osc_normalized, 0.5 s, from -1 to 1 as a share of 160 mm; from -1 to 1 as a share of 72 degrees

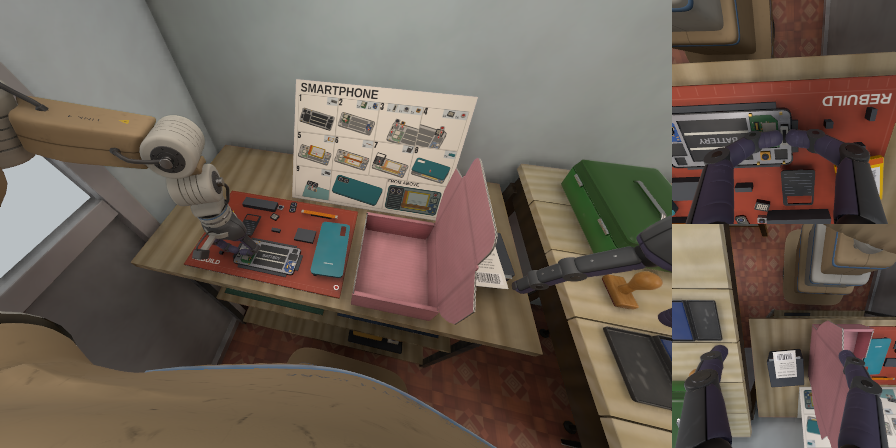R 254 -239 276, 0 0 -100, 0 100 0, 126, tips 0 -74 146, 0 74 147. L 324 323 14, 0 0 -100, -3 100 0, 2, tips 0 10 130, 0 -9 130. Base. Camera 93 19 542, 58 15 -80, 25 -97 0

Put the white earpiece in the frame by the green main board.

[0.000, 0.000, 0.000, 0.000, 0.000, 0.000, -1.00, 0.000, 0.000, 0.000, 0.000, 0.000, 0.000, -0.001, 0.000, -0.003, 0.000, 0.000, 0.000, 0.81, 0.000, 0.059, 0.017, 0.000, -0.078, 0.025, 0.000, 0.000, 0.000]
